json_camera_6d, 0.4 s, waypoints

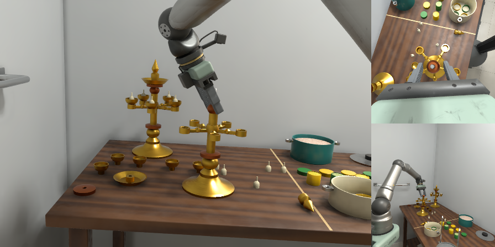R 71 -44 886, 43 83 35, 31 23 -92, 52. Base. Camera 376, 5 -97 -23
{"arm": {"position": [0.071, -0.044, 0.886], "rotation": [0.849, -0.504, 0.160, 0.310, 0.230, -0.922], "gripper": 0.052}, "base": [0.000, 0.000, 0.000]}

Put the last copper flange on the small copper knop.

{"arm": {"position": [0.032, -0.063, 0.871], "rotation": [0.848, -0.506, 0.158, 0.308, 0.227, -0.924], "gripper": 0.052}, "base": [0.000, 0.000, 0.000]}
